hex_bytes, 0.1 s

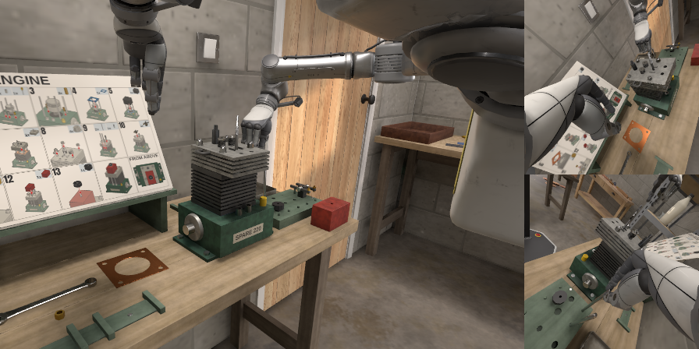R -3 238 964, -4 100 -7, -48 -8 -88, 0, tips 17 40 134, 19 59 135, 7 48 68, -11 46 60. L -186 70 610, 0 100 0, 20 0 -98, 11, tips 15 -31 134, 17 -70 136, 6 -47 80, -11 -43 71. Base. Camera 422, 2 29 96, 100 -6 0

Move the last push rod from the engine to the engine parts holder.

7F97FD830800800800FFF800800800800800800800800800800800800800800800800800800E56800800800800800800800800800800800800800800800
